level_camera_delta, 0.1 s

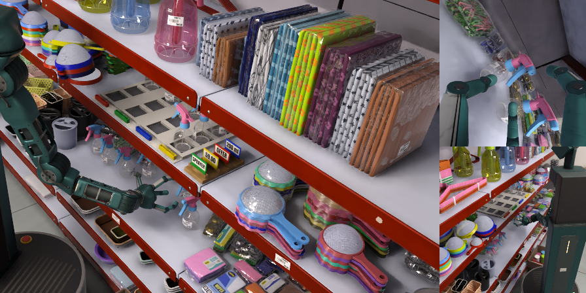R -46 1207 1441, 80 24 55, 59 -49 -64, 86, tips 0 -40 152, 63 37 152, -35 20 153. Base. Camera 1315, 6 56 83, 99 -12 0

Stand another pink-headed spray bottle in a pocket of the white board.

R505500504500500500501t500501499i501500500m500500499 B500500500
